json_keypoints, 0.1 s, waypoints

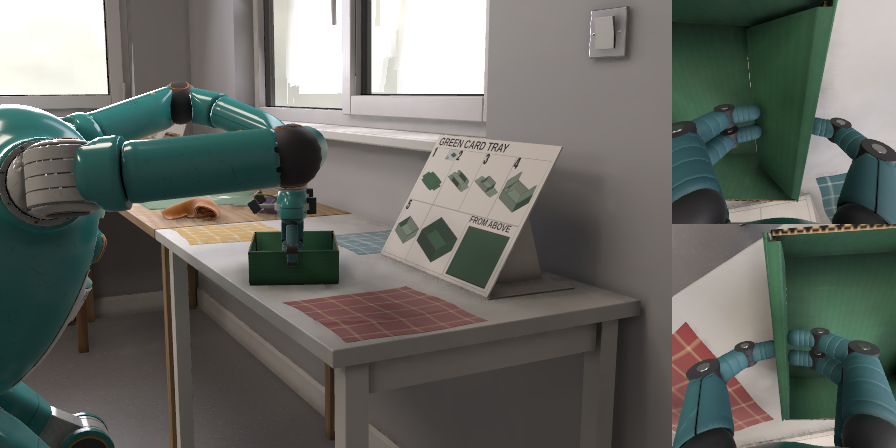R 515 -23 35, -1 -1 -100, 32 95 -2, 9, tips 0 -15 129, 12 11 129, -12 11 129. L 579 159 28, 1 1 -100, 33 94 1, 45, tips 0 32 129, 12 -31 131, -12 -31 131. Base. Camera 65 -1405 365, 36 92 -17, 93 -36 -1
{"right": {"points": [516.2, -21.9, 155.4, 510.2, -37.1, 35.6, 519.3, -9.7, 35.2], "thumb": [0.0, -15.2, 128.7], "index": [11.5, 10.8, 129.1], "middle": [-11.5, 10.7, 129.3]}, "left": {"points": [578.1, 157.4, 148.1, 589.9, 189.4, 28.5, 568.5, 127.7, 27.7], "thumb": [0.0, 31.5, 129.2], "index": [11.5, -31.1, 130.9], "middle": [-11.5, -30.6, 130.7]}, "base": [0.0, 0.0, 0.000]}

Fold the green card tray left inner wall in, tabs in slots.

{"right": {"points": [517.5, -21.0, 169.8, 505.0, -53.2, 50.6, 524.6, 7.3, 49.1], "thumb": [0.0, -33.7, 132.4], "index": [11.5, 33.4, 133.7], "middle": [-11.5, 33.9, 133.9]}, "left": {"points": [578.6, 158.3, 147.0, 590.2, 189.9, 27.5, 569.2, 129.1, 26.7], "index": [11.5, -31.1, 131.5], "middle": [-11.5, -30.4, 131.2]}, "base": [0.8, 0.0, 0.000]}
